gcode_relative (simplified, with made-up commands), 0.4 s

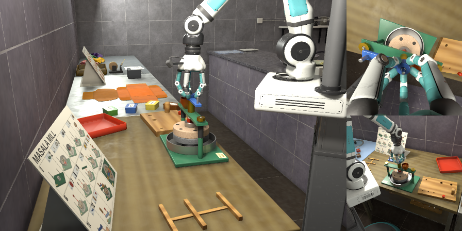R 415 137 1079, 2 5 -100, -3 -100 -6, 29, tips 0 -25 147, 21 -8 146, 12 17 146, -14 17 147, -24 -5 147. Base. Camera 12 1288 1375, 37 -88 -30, -93 -38 -1

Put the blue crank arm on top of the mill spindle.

G91 G1 X-0.3 Y0.5 Z1.8 A0.0 B0.0 C0.0 S44.5
M100 (thumb) 0.0 -9.2 0.1
M100 (index) 10.2 -2.8 0.3
M100 (middle) 7.4 9.1 -0.2
M100 (ring) -6.3 8.8 -0.2
M100 (little) -9.2 -4.9 0.0
